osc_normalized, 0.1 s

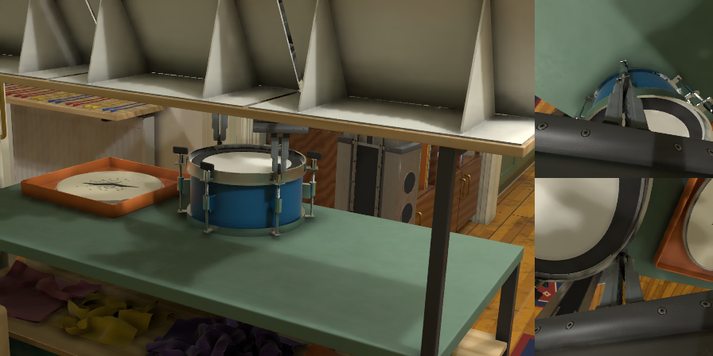R 412 -124 979, 0 0 -100, 58 -82 0, 6. L 528 151 978, 0 0 -100, 64 -77 0, 6. Base. Camera 1733 1101 1386, -75 -61 -27, -64 77 3

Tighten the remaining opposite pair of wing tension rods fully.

[0.000, 0.000, 0.000, 0.000, 0.000, -0.309, 1.00, 0.000, 0.000, 0.000, 0.000, 0.000, -0.300, 1.00, 0.000, 0.000, 0.000]
